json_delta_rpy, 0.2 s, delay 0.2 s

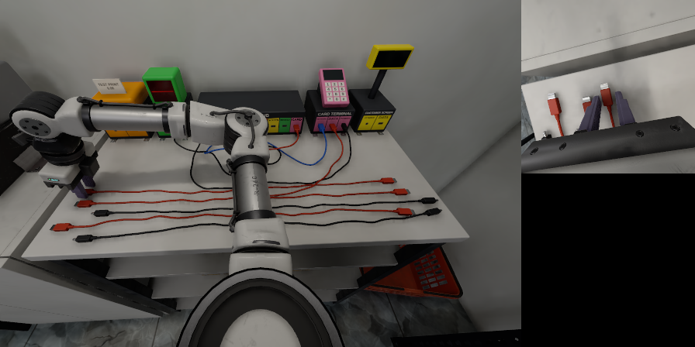R 558 453 19, -1 30 -95, 100 5 0, 26. Base. Head 0 49. Camera 248 0 429, 66 0 -75, 0 -100 0

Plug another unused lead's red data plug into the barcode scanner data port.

{"arm": {"grip": 0.00}}
